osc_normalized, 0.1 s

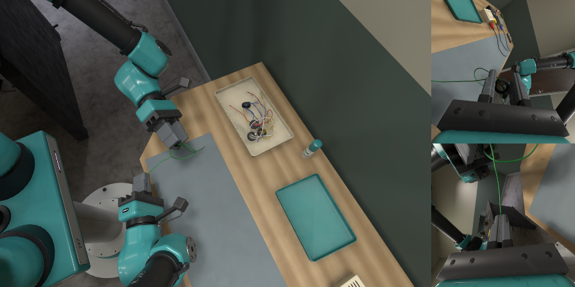R 419 -128 108, 27 95 -18, 41 -28 -87, 0. L 539 -94 165, 14 -98 -17, -59 -22 78, 28. Camera 528 -335 686, 16 34 -93, 89 -45 -1

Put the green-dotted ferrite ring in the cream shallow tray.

[-0.034, -0.032, -0.068, -0.023, -0.071, 0.024, 1.00, 0.003, -0.011, -0.003, -0.011, 0.046, 0.000, 0.99]
